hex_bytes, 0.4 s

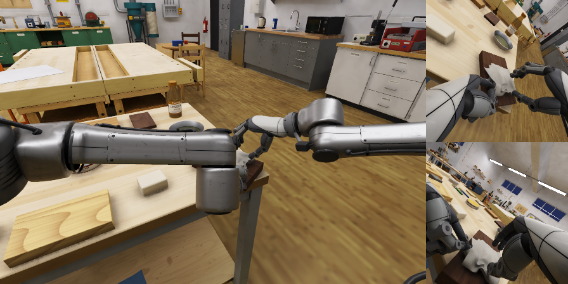R 95 359 538, -34 91 22, -78 -41 47, 35, tips 14 25 135, 25 76 136, 7 76 135, -11 76 132. L 108 383 454, 81 35 47, 59 -50 -63, 0, tips 27 -85 102, 31 -119 132, 5 -44 70, -11 -40 64. Camera 447, 0 52 85, 100 0 0

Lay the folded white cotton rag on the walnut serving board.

7778BA774A4C873698AAB8008008008008008008008008008008008007FE80B80C7FF7FF800FFF800800800800800800800800800800800800
